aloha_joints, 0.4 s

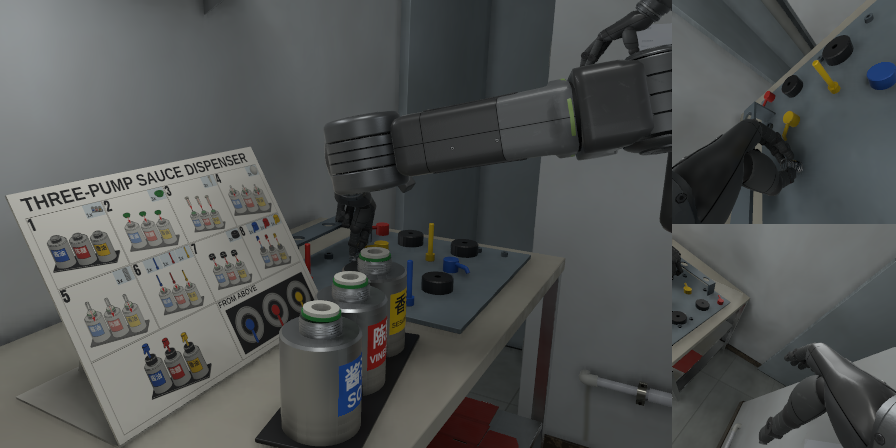R joints -55 145 54 48 138 -65 -31, 630 -316 369, 0 0 -100, 83 56 0, 96, tips 15 -12 123, 21 106 124, 4 106 125, -13 107 122, -28 104 102. L joints 70 55 -80 78 83 -42 -22, 582 331 48, 11 13 -99, -77 64 0, 11, tips 16 -32 124, 24 -57 126, 6 -60 125, -10 -40 61, -21 -40 55. Torso joints 328. Base. Camera -482 796 421, 89 -36 -27, -37 -93 0
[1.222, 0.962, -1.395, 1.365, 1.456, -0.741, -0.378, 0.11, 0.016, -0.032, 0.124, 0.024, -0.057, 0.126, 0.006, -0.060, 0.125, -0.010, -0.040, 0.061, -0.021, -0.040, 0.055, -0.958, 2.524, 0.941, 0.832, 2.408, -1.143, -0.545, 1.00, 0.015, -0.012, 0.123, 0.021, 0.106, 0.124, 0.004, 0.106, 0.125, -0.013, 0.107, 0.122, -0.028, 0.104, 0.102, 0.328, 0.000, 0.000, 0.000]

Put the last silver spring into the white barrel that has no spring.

[1.236, 0.970, -1.388, 1.376, 1.458, -0.761, -0.374, 0.00, 0.016, -0.039, 0.122, 0.023, -0.054, 0.125, 0.006, -0.055, 0.124, -0.010, -0.041, 0.058, -0.021, -0.040, 0.053, -0.958, 2.524, 0.941, 0.833, 2.408, -1.143, -0.545, 1.00, 0.015, -0.012, 0.123, 0.021, 0.106, 0.124, 0.004, 0.106, 0.125, -0.013, 0.107, 0.122, -0.028, 0.104, 0.102, 0.328, 0.000, 0.000, 0.000]
